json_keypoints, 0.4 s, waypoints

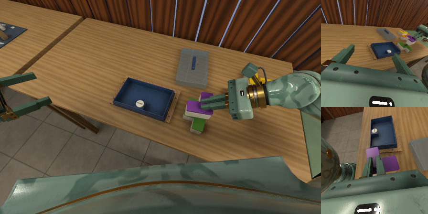R 335 -169 144, 22 76 -61, 96 -28 -1, 11. L 390 327 212, 60 -75 -29, -78 -63 0, 110. Base. Camera 140 -5 509, 47 -4 -88, -8 -100 0
{"right": {"points": [308.5, -260.6, 216.7, 320.0, -164.5, 144.1, 350.1, -173.3, 144.0]}, "left": {"points": [317.9, 416.7, 245.9, 339.6, 286.4, 211.5, 440.8, 368.0, 211.8]}, "base": [0.0, 0.0, 0.000]}

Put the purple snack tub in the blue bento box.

{"right": {"points": [344.7, -110.1, 203.5, 370.8, -17.0, 131.1, 396.3, -28.2, 131.2]}, "left": {"points": [318.0, 416.8, 245.7, 339.7, 286.5, 211.4, 440.9, 368.1, 211.7]}, "base": [0.0, 0.0, 0.001]}
